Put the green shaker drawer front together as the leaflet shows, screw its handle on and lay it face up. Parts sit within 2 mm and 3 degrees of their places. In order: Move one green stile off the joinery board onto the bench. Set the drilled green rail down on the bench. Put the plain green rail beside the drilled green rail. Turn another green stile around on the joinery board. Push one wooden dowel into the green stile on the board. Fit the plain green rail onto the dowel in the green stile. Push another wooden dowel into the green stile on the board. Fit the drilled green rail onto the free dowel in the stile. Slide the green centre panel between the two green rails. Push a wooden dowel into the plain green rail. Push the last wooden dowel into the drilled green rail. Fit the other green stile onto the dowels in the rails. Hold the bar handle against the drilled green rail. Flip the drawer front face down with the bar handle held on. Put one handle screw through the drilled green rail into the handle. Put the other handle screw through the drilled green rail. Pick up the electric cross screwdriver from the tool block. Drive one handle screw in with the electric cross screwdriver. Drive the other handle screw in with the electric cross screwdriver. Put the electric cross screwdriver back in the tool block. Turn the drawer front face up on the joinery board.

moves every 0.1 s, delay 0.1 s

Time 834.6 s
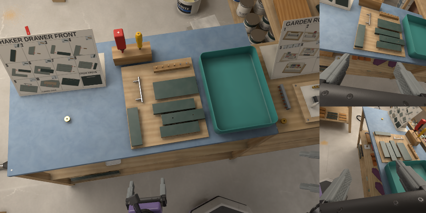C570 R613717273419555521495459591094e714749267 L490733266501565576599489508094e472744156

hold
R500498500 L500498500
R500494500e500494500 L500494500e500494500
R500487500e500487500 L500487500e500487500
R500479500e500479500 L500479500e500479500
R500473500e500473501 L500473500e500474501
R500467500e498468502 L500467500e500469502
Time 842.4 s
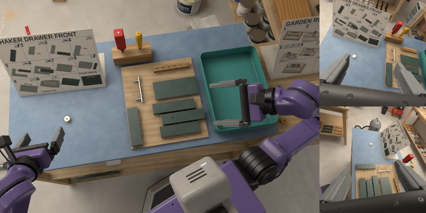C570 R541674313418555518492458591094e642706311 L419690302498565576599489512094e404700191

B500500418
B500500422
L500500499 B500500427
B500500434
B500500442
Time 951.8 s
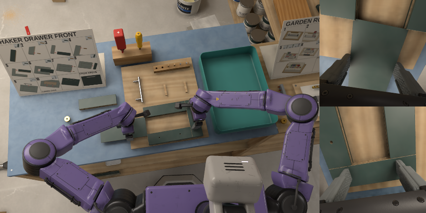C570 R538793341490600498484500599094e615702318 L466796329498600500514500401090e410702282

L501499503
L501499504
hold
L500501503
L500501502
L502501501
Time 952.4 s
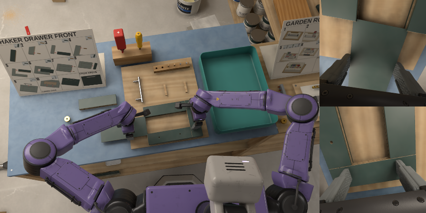C570 R538793341490599498484500599094e615702318 L466796330498600500515500401090e410702283

L503501500
hold
hold
hold
hold
hold
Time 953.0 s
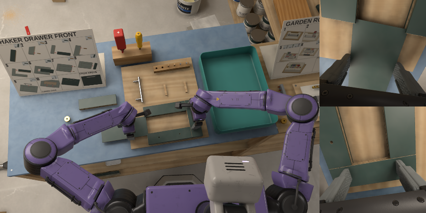C570 R538793341490599498484500599094e615702318 L467796329498600500515500401090e410702283

L508500502
L517500503
L524500505
L526501505
L526501505
L524501504500500500510
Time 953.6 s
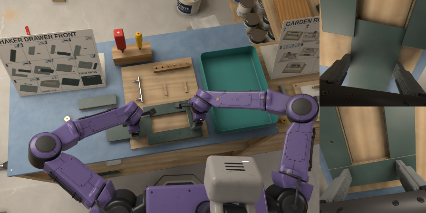C570 R538793341490599498484500599094e615702318 L474797330498600500515500401090e415701290

L517501503
L509501502
hold
L500499501
L499493501
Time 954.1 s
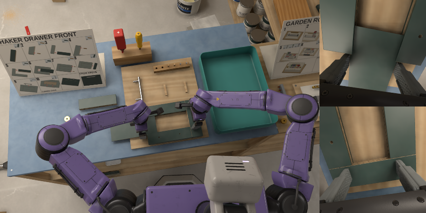C570 R538793341490599498484500599094e615702318 L480797331498600500515500401094e418701293

L497487501500500499487
L482486498500500498500
L465489495500500497484
L449494492500500496500
L441497491501500495485
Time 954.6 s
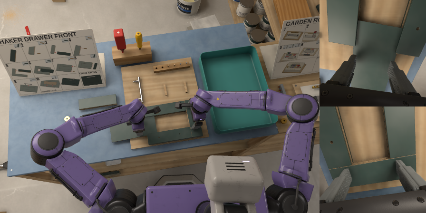C570 R538793341490599498484500599094e615702318 L473792330500600500515500401065e411701284

L438499490501500495500
L437499490501500495484
L436499490500500495500
L440501491500500495500
L458512493
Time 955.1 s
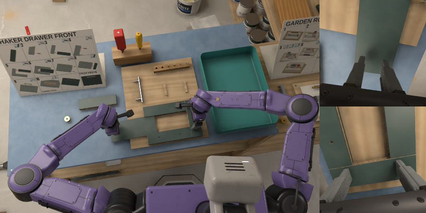C570 R538793341490599498484500599094e615702318 L448791326508600502515500401034e400710257

L478522497
L494521500
L501513502
L509505503
L517501504
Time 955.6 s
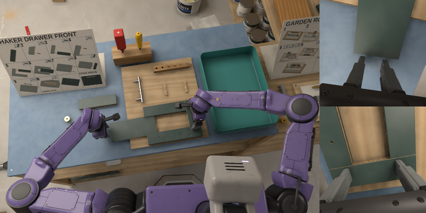C570 R538793341490599498484500599094e615702318 L440797325510599501515500401034e399712255

L526500505
L533499506e505490525
L541499507
L547500508
L552500509
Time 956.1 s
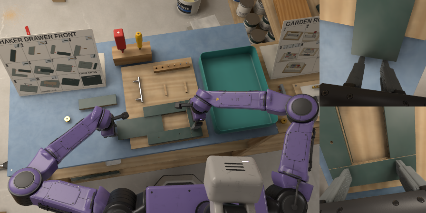C570 R538793341490599498484500599094e615702318 L452797327510600501515500401034e402707267

L554500510
L552500510
L548501509
L537501507
L526501505
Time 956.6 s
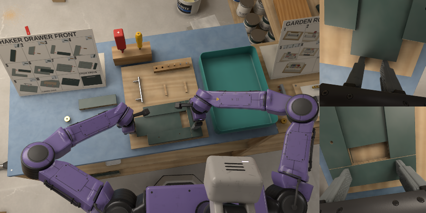C570 R538793341490599498484500599094e615702318 L472797330509600501515500401034e409703282

L518500503
L514500503
hold
L505501502
hold
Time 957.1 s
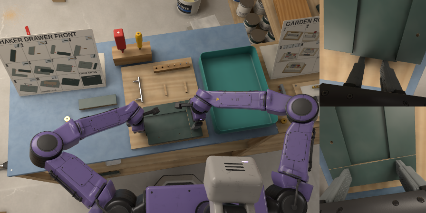C570 R538793341490599498484500599094e615702318 L480797331510600501516500401034e414702289

hold
hold
R500498500 L497499501
R501492501500500502482 L492496500
R506490509 L490486499
R512491517500500501460 L492476500501499498500
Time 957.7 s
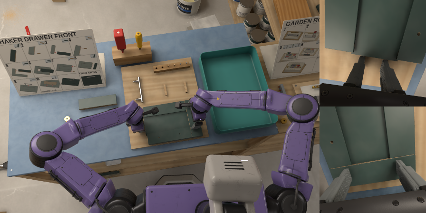C570 R538792341489599498484500599080e615702318 L479797332510600501515500401034e414702288

R518496525 L503469513506493493500
R521500529500500500478 L515471531512485487495
R522502532 L528479552519476478500
R521504531 L535488568525469472497
R516510523 L538494575528465468500e501528508
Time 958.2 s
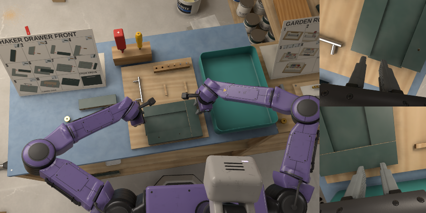C570 R547791353489599498484500599032e619702316 L485786345527594523538512408026e410703283

R509517514e499505501 L538495575529465467497e505539513
R503517505e497509503 L537494571528467467500e509551516
R498512501500499500497 L534493568527468468500
R497505500500500500497 L532494566527469469497
L530498565527469470500
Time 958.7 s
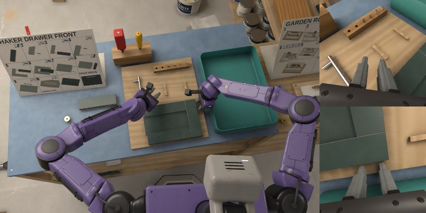C570 R548796357489599498484500599029e618705317 L499784375539560570581513443020e415722289

R499500500500500500500 L524501553523473474500
L515502533516482482500
L506501514
hold
hold
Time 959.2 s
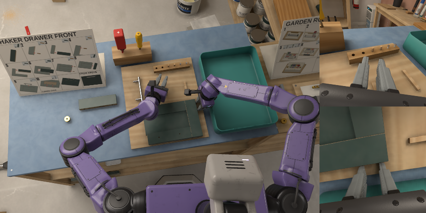C570 R548796357489599498484500599029e618705317 L506784389531536588594501466020e424740293

hold
hold
hold
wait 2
L500500498
hold
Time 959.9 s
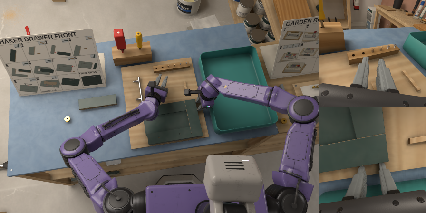C570 R548796357489599498484500599029e618705317 L506784389531535588594502466020e424741292

hold
hold
L505503514501500500500
L510506529502500499500
L514508542503500499500
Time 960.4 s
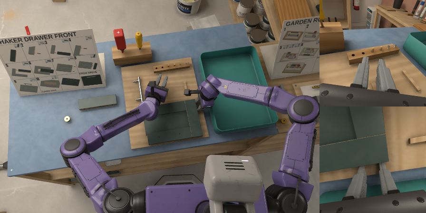C570 R548796356489599498484500599029e618705317 L506785390531534589594502466020e424741293

L515509544503499499500
L512508537
L510507528
L506507519501500500500
L504506513
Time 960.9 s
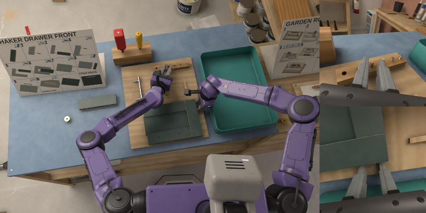C570 R548796357489599498484500599029e618705317 L512788405531531590594502467020e436745300

L502505507
hold
hold
L499500500500500500480
hold
